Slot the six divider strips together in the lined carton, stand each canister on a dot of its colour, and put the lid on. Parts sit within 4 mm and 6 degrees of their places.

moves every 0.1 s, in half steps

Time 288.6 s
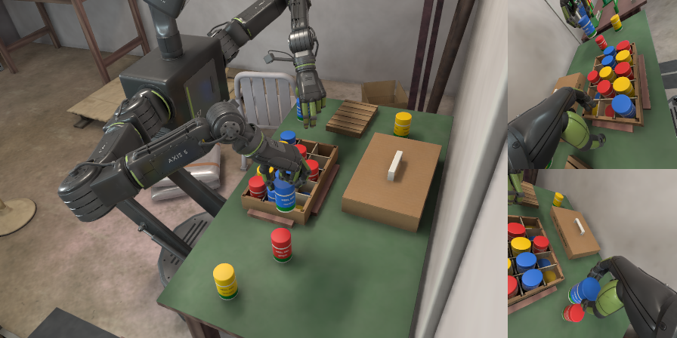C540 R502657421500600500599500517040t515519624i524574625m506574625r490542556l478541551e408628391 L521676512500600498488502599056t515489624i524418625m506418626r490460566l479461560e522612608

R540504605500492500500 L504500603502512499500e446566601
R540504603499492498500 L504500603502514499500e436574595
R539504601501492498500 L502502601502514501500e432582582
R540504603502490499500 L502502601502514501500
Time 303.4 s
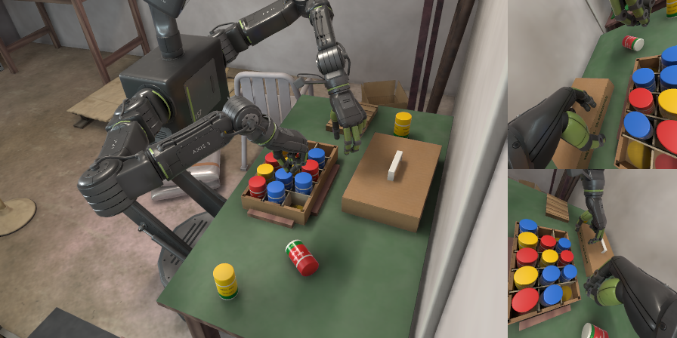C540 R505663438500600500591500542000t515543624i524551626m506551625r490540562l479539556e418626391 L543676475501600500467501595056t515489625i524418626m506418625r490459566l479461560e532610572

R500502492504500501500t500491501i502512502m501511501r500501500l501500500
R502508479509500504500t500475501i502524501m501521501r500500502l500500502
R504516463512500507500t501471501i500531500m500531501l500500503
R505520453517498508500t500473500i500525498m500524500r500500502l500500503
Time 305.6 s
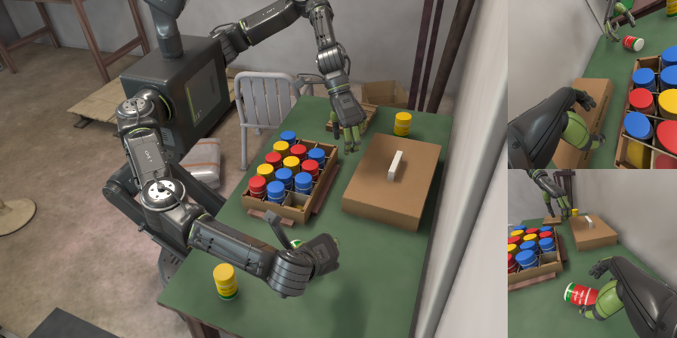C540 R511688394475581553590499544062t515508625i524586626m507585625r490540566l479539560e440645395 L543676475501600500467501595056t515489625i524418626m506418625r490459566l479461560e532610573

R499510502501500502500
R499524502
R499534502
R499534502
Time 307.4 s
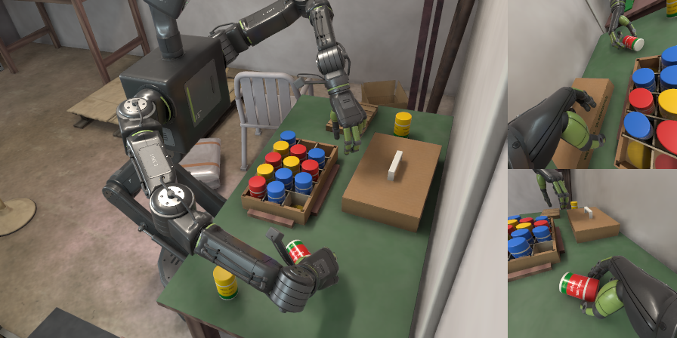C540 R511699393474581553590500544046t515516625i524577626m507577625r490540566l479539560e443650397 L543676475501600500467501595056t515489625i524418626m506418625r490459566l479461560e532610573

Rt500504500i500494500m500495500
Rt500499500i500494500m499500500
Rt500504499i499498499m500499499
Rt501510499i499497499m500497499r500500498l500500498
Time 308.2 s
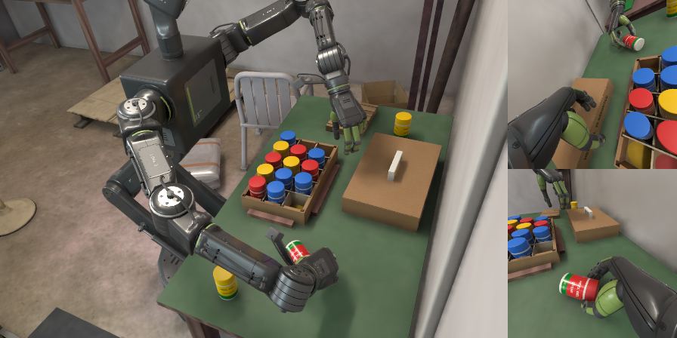C540 R511698393474581553590500544041t515518624i524574625m506574625r490540563l479539557e442650397 L543676475501600500467501595056t515489625i524418626m506418625r490459566l479461560e532610573

R499464504493502498500l501500498
R497460505490500495500r500500497l500500498
R496466507483500490500e462472484
R496474509474500489500i500494499m499493498r500501497l500500498e451468483
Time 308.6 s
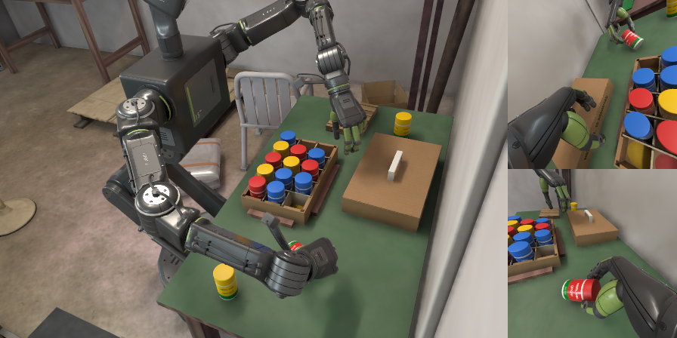C540 R511692393476584549590500543041t515518624i524572626m507574626r490540560l479540555e435645394 L543675475501600500467501595056t515489625i524418626m506418625r490459566l479461560e532609573

R495480512469500486500
R493484512469500486500l500501498
R495482512468500484500i499495499r499501498l500501498
R495484512468500484500
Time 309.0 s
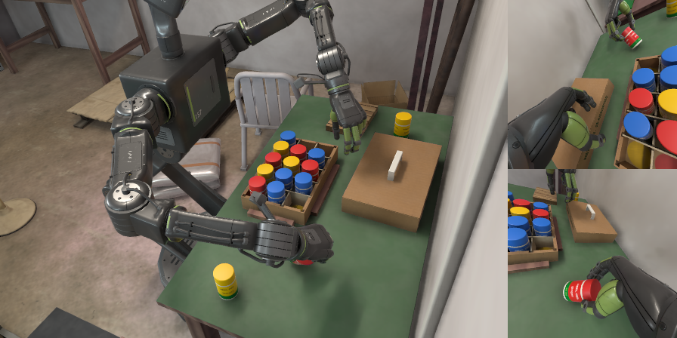C540 R510689395486595528590501543040t515518624i524572626m506574625r491541558l479540553e424640391 L543676475501600500467501595056t515489625i524418626m506418625r490459566l479461560e532609572

R493486512468500484500
R493486512466500485500t502513498r500502499l500501499
R496488514466500485500
R496488514468500484500
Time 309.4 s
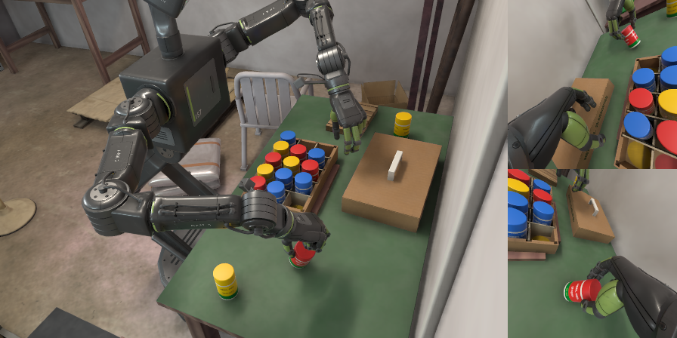C540 R509687396499600500590501543040t515518624i524572625m506574625r490543556l478541551e414638390 L543675475501600500467501595056t515489625i524418626m506418625r490459566l479461560e532609572

R493490512468500484500
R493490512466500485500
R495490512466500485500
R495492512466500485500
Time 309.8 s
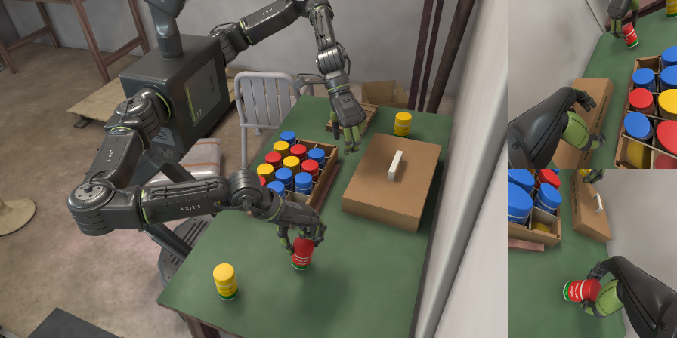C540 R509686397510597478590501543040t516518624i524572625m506574625r490543556l478542551e408637390 L543676475501600500467501595056t515489625i524418626m506418625r490459566l479461560e532609572

R495492512468500484500t499513498e480494502
R495492512468498484500
R495494512467500487500
R495496512467500487500
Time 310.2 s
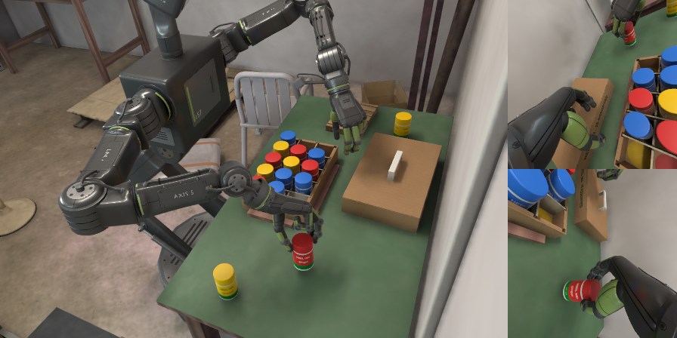C540 R508684399521587456590500543040t515518624i524572625m506574625r490543556l478542551e404637390 L543676475501600500467501595056t515489625i524418626m506418625r490459566l479461560e532610572

R495496510466500485500
R495496510466500485500
R495498510469500486500
R496500509473500487500
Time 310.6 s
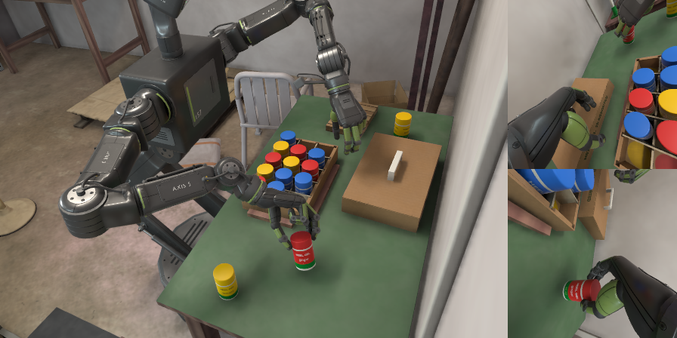C540 R508684400530571436590501543040t515518624i524572625m506574625r490543556l478542551e403639390 L543675475501600500467501595056t515489625i524418626m506418625r490459566l479461560e532609572

R498502507481500491500
R497504505486500494500
R499506504491500496500
R499506502
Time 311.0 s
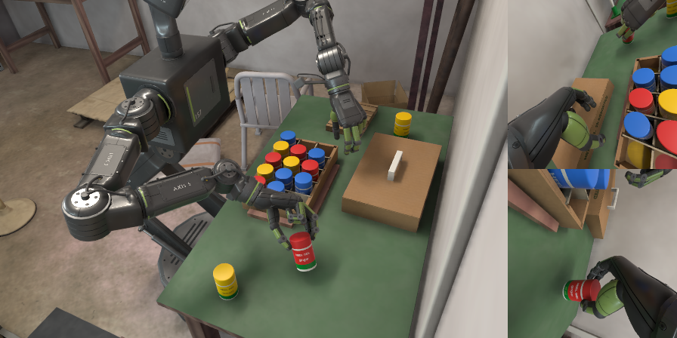C540 R507685401534559427590500543040t515518624i524572625m506574625r490543556l478542551e403641390 L543676475501600500467501595056t515489625i524418626m506418625r490459566l479461560e532610572

R499504502
hold
hold
hold
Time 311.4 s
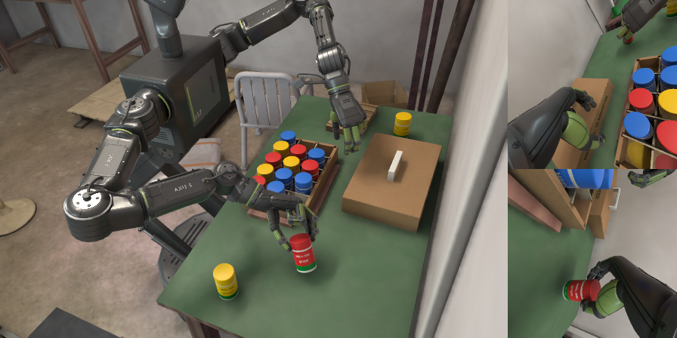C540 R507686401534559427590501543040t515518624i524572625m506574625r490543556l478542551e403642390 L543676475501600500467501595056t515489625i524418626m506418625r490459566l479461560e532610572

R500496500507500502500
R500494500514500506500
R500492500521500509500
R500492500528500511500t498513497m501492497
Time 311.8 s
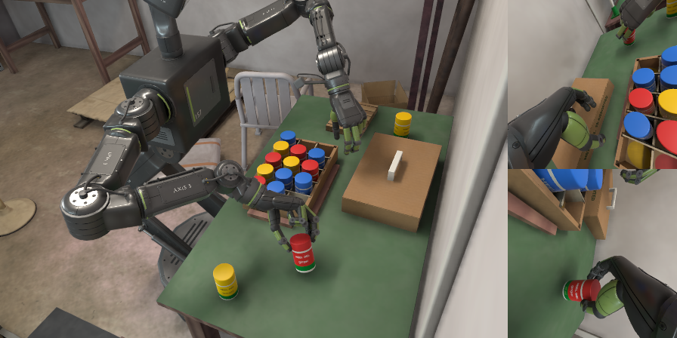C540 R507686400531570435590500543040t515518624i524572625m506574625r490543556l478542551e403640390 L543676475501600500467501595056t515489625i524418626m506418625r490459566l479461560e532610572

R500492500530500512500
R500492500530500512500
R502492499530500510500
R502494499526498509500
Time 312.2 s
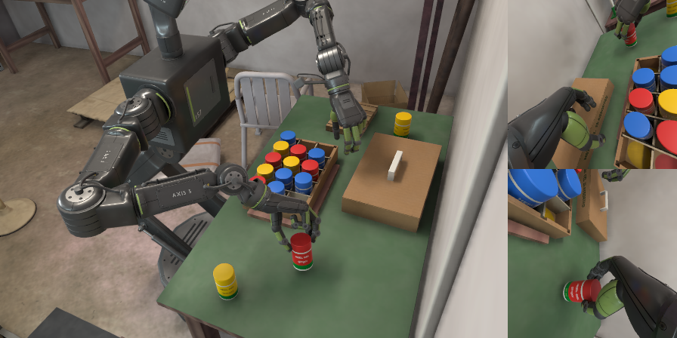C540 R508686400524585453590498543040t514518624i524572625m507574625r490543556l478542551e402638390 L543676475501600500467501595056t515489625i524418626m506418625r490459566l479461560e532610572

R500498500519498507500t501513498i499496499
R499502502511500503500
R499506502
R499508502
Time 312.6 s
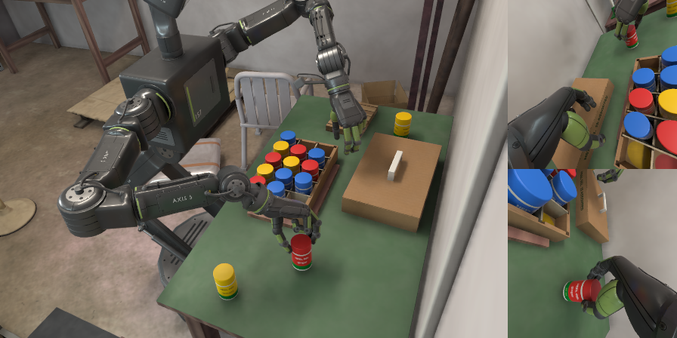C540 R508688400522589460590497543040t514518624i524572625m507574625r490543556l478542551e403638390 L543676475501600500467501595056t515489625i524418626m506418625r490459566l479461560e532610572

R499508502
R499506504
R499504504
hold
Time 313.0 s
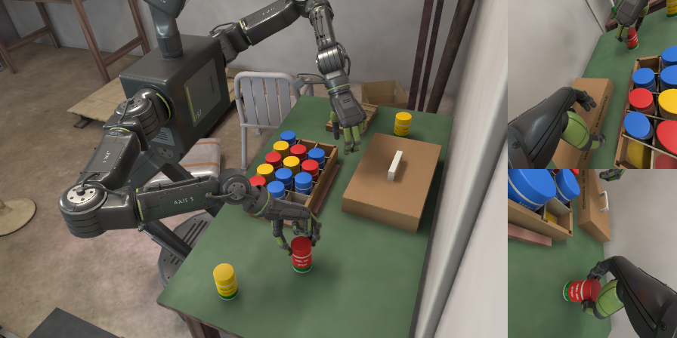C540 R508690400522589460590497543040t514518624i524572625m507574625r490543556l478542551e403639390 L543676475501600500467501595056t515489625i524418626m506418625r490459566l479461560e532609572

R499498502
R499498502501500502500
hold
hold
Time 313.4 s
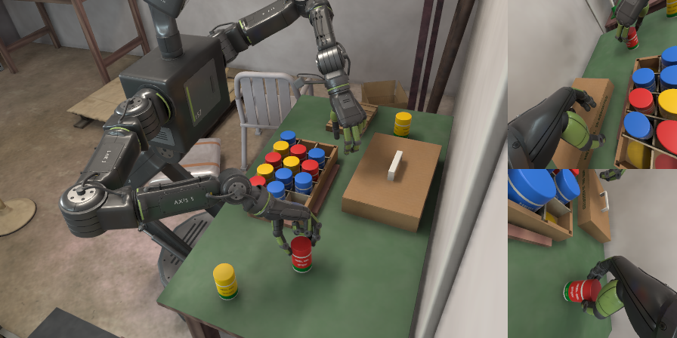C540 R508690400521589460590498543040t514518624i524572625m506574625r490543556l478542551e403638390 L543675475501600500467501595056t515489625i524418626m506418625r490459566l479461560e532609572

Rt501510499i500497500m500494499
Rt501503500i500499500m500498500
Rt500499500i500501500m500501500
Rt500497500i500503500m500503500
Rt500495500i500506500m500505500
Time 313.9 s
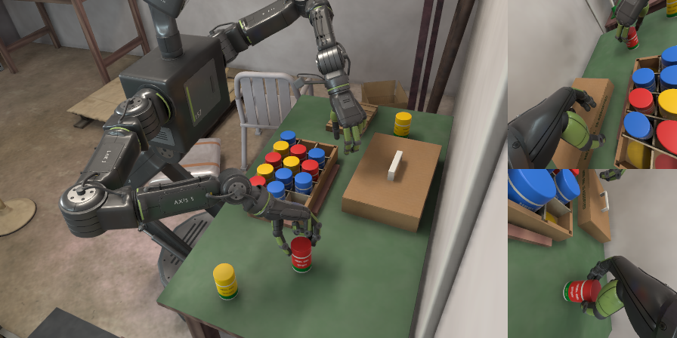C540 R507690400521589460590498543043t514516624i524572625m506575625r490543556l478542551e403638390 L543676475501600500467501595056t515489625i524418626m506418625r490459566l479461560e532610572

Rt501490500i500512500m500511500r500498504l500499504
Rt501493500m500508500r500499504l500499503
Rt501496500r500498507l501498506
Rl500500503
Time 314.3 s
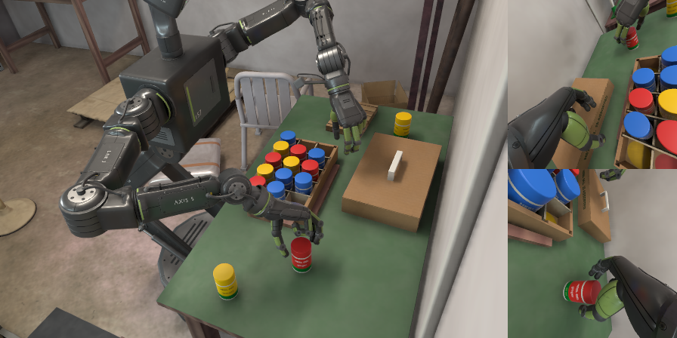C540 R507690400521589460590498543062t515508624i524584625m507585625r490541560l478540554e403638390 L543676475501600500467501595056t515489625i524418626m506418625r490459566l479461560e532610572

Ri500501500r500500504l500500503
Rr500500502l500500502
R499488502r500500502e501490502
R499476502
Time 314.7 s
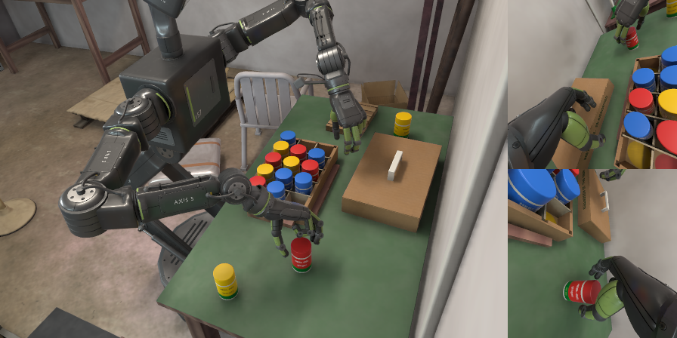C540 R507689400521589460590498543062t515508624i524585625m507585625r490541564l478540558e403638390 L543676475501600500467501595056t515489625i524418626m506418625r490459566l479461560e532610572

R501464502502500499500r500500502l501500501
R500458500505502503500
R501460498512504507500
R501470496520504511500l500499501
